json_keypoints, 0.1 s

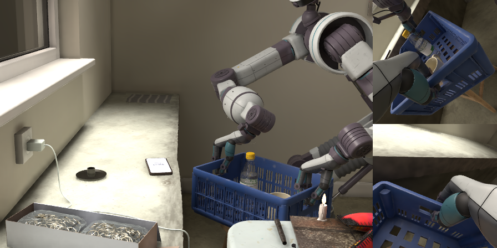R 558 312 579, 17 17 -97, 70 -72 0, 0, tips 21 54 152, 28 66 155, 7 61 153. L 287 589 579, 18 17 -97, -70 71 0, 0, tips 20 -53 151, 30 -63 153, 6 -62 152. Camera 706 2056 1181, -1 -97 -24, -100 0 2
{"right": {"points": [537.6, 292.0, 695.0, 551.5, 319.5, 578.6, 565.4, 305.2, 578.6], "thumb": [20.6, 54.4, 151.7], "index": [28.1, 66.3, 154.6], "middle": [6.5, 61.0, 152.6]}, "left": {"points": [266.1, 568.3, 695.1, 280.3, 596.0, 578.8, 294.4, 581.8, 578.9], "thumb": [19.8, -52.8, 151.5], "index": [29.6, -63.5, 153.5], "middle": [6.2, -61.7, 151.8]}}

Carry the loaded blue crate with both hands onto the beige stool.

{"right": {"points": [535.5, 292.9, 690.4, 549.2, 320.5, 574.0, 563.2, 306.2, 573.9], "thumb": [21.0, 53.6, 151.6], "index": [29.4, 66.4, 154.6], "middle": [6.6, 61.8, 152.5]}, "left": {"points": [266.1, 567.6, 691.2, 279.9, 595.2, 574.8, 294.0, 581.0, 574.8], "thumb": [19.8, -51.8, 151.4], "index": [29.2, -64.6, 153.5], "middle": [6.3, -62.8, 151.9]}}
